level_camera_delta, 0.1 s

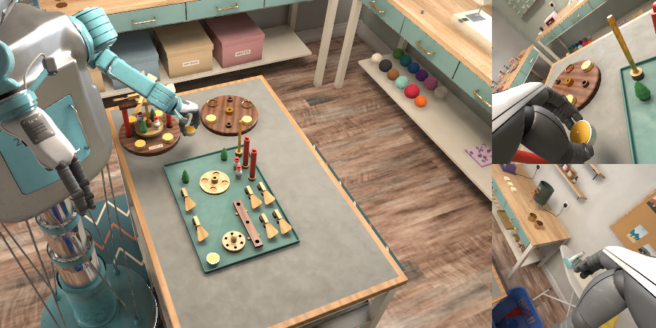R -266 593 500, 0 100 0, 71 0 -71, 96, tips 15 -12 123, 21 106 124, 4 106 125. L -146 1094 1186, 0 100 -1, -54 -1 -84, 32, tips 16 -23 124, 23 -70 126, 6 -69 125. Base. Camera 1208, 3 73 68, 100 -4 0

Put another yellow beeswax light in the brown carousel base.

R500500500 L510503539501482500485t501493499i499504499m500504499 B500500500
